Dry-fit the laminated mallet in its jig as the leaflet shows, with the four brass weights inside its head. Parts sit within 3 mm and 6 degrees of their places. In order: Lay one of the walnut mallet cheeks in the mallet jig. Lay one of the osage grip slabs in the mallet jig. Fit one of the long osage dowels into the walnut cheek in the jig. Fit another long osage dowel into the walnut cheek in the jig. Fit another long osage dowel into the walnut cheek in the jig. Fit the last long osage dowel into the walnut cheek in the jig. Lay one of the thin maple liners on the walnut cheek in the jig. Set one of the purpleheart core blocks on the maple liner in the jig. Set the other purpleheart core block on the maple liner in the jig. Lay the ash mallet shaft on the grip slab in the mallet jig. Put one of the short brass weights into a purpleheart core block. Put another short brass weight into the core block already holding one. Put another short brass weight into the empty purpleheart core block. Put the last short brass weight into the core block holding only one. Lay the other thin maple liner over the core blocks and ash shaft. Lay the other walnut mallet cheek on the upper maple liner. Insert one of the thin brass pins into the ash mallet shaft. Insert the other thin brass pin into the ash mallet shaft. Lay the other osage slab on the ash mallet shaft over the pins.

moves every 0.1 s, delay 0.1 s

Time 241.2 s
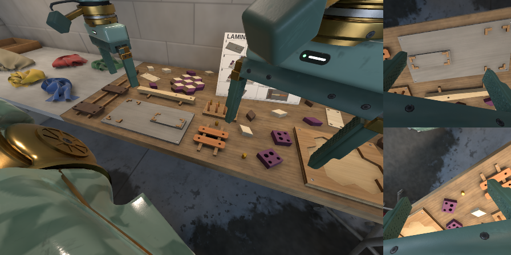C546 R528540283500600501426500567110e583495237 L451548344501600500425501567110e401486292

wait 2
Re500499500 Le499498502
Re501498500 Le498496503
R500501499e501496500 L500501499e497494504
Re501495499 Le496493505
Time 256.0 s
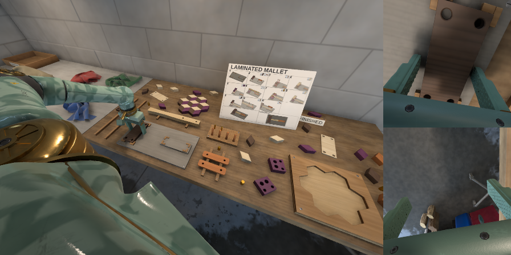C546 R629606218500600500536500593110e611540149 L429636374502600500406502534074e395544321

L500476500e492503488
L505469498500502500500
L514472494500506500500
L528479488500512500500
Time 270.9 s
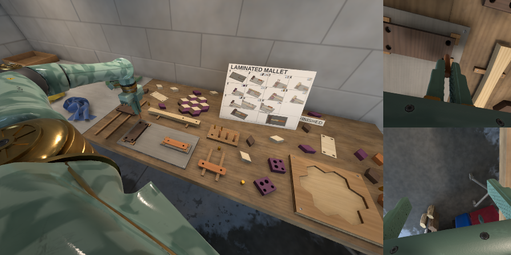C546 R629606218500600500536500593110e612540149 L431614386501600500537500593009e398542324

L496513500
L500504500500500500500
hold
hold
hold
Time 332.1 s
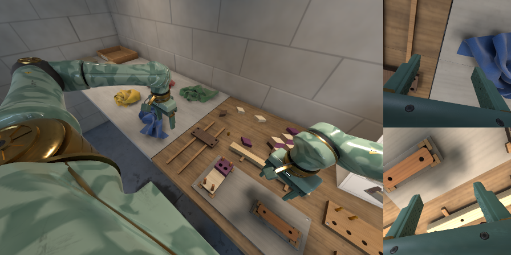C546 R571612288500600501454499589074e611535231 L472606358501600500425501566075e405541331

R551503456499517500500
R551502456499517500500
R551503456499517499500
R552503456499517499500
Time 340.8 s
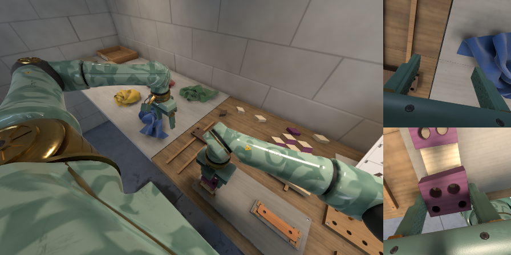C546 R518621302500600500574500433058e576558259 L472606358501600500425501566075e405541331

R500522500
R500519500
R500511499
hold
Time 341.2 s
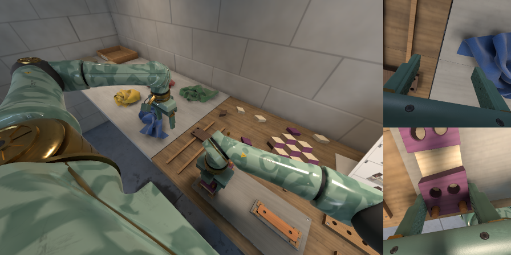C546 R518630302500600500574500433058e574563258 L472606358501600500425501566075e405541331

hold
R500501500500500500516
hold
hold
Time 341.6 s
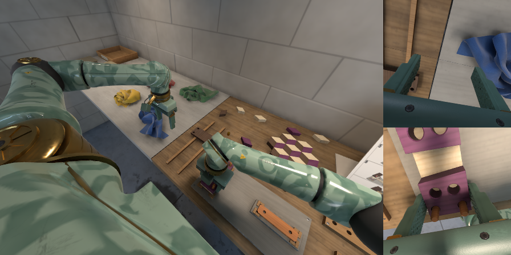C546 R519631302500600500574500433074e574563258 L472606358501600500425501566075e405541331

hold
R500490499
R500474500
R501464500
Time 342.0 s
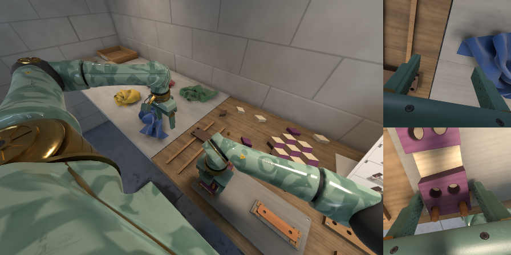C546 R518628302500600500574500433074e575560259 L472606358501600500425501566075e405541331

R502464500500499500500
R511471502500493500500
R526480507500484500500
R539490510500476500500
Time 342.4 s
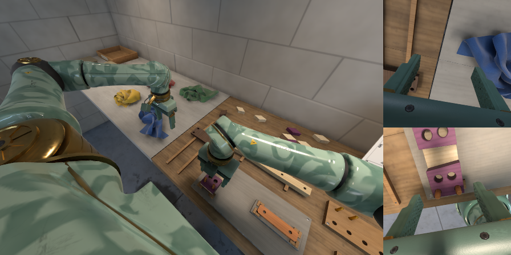C546 R522614303500600501579500439074e580551258 L472606358501600500425501566075e405541331

R547497512500469500500e523490488
R548501513500466500500
R547502513500465500500
R545502513500465500500
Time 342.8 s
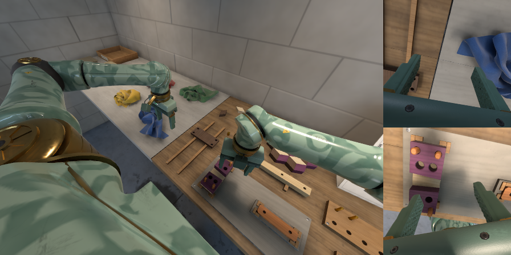C546 R542613308500600500598500480074e589546253 L472606358501600500425501566075e405541331

R544502512500465500500
R545503512500464500500
R546505513500464500500
R547508513501466500500
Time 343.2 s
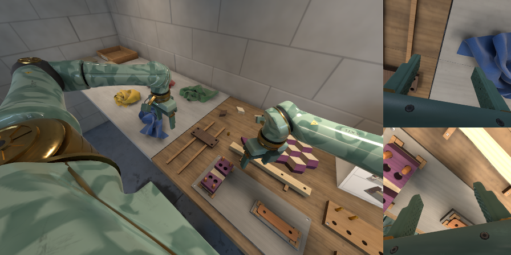C546 R562614314499600499594501533074e593544251 L472606358501600500425501566075e405541331

R548510513501467500500
R540514511501473500500
R525518507501482500500
R512516503500490499500
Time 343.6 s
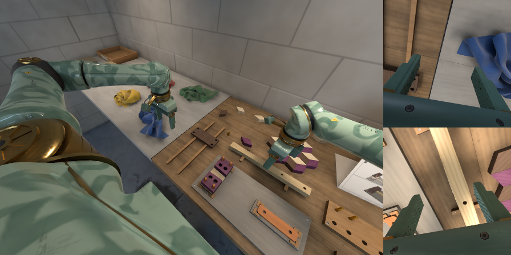C546 R580619319499600500572501569074e593547250 L472606358501600500425501566075e405541331

R504508501500496499500
hold
hold
hold
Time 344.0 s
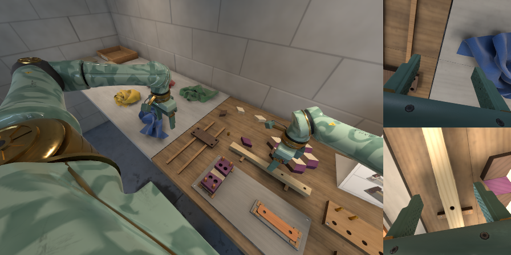C546 R582623319500600500568500574074e592548251 L472606358501600500425501566075e405541331

hold
R499505499500500500480
R499510499
R499512499
R500511499
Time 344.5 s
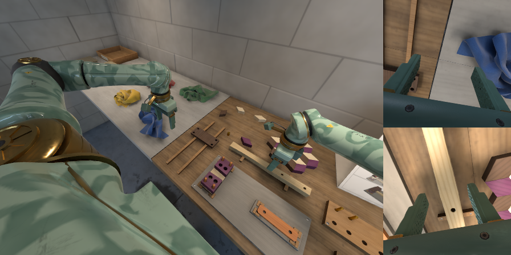C546 R582625319500600499568501574054e592550251 L472606358501600500425501566075e405541331

R500511499
R500511499
R500512499
R499512499
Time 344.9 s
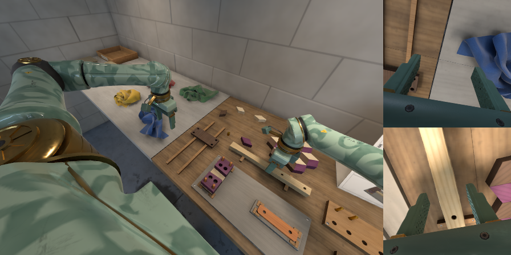C546 R582631319500600499568500574054e591553251 L472606358501600500425501566075e405541331

R499511500
R500510500
R500507500
hold
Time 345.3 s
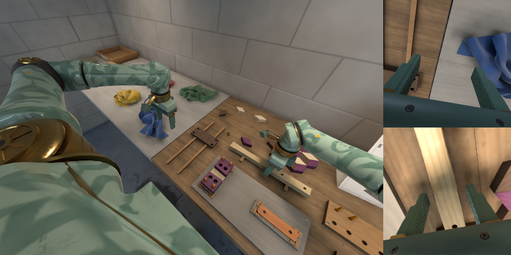C546 R582636319500600499568501574054e589556252 L472606358501600500425501566075e405541331

hold
R500499499
hold
R500499500501500500460
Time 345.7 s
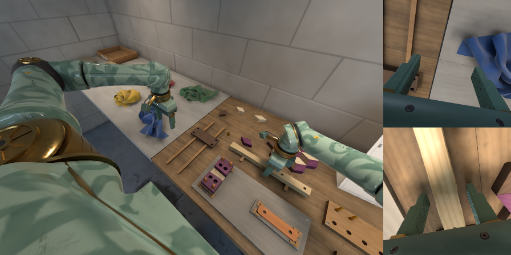C546 R582636319500600499568500574054e589556252 L472606358501600500425501566075e405541331

R500499500501500500460
R500499499500500500460
R500500499500500500490
R500497500500500500490
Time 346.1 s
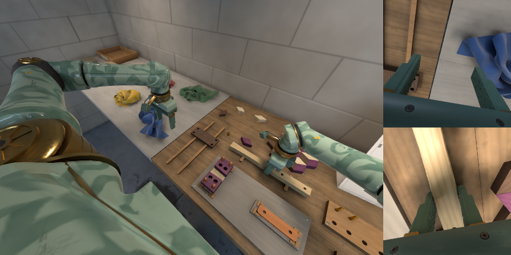C546 R582636319500600500568500574031e590556251 L472606358501600500425501566075e405541331

R500485500500500500490
R499471499
R495467494
R490470487
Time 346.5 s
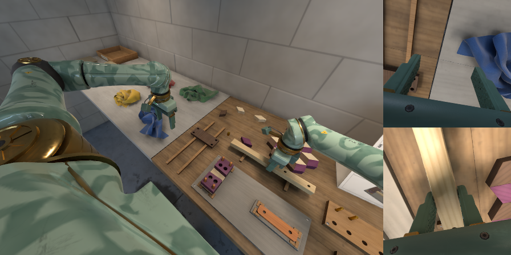C546 R581626318500600500568500574031e593549250 L472606358501600500425501566075e405541331

R483472477
R476472469e520482483
R471475463e518485483
R469480461499500500500
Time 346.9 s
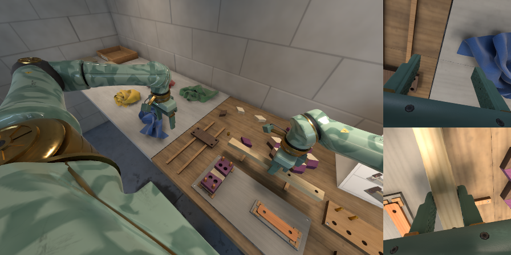C546 R572615306500600501568499574031e602542243 L472606358501600500425501566075e405541331

R468488459
R467496458
R467502459
R470508462
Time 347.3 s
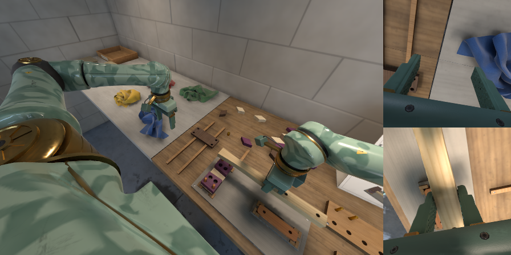C546 R558612289500600501568499574031e606539238 L472606358501600500425501566075e405541331

R479516474
R490520488
R497513497
R499505499
